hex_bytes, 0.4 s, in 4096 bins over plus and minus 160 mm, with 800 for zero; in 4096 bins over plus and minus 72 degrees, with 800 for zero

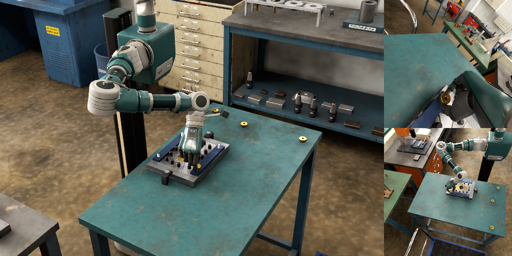R -9 933 1230, 1 100 1, -22 1 -97, 10, tips 14 29 124, 16 64 125, 7 44 67, -9 40 59, -21 39 54. Base. Camera 993, -1 53 85, 100 3 0

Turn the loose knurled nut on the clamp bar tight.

8097F080F7F8800D8BFFF80981480480080080080180E7D47F58157E57F28127E7800800800
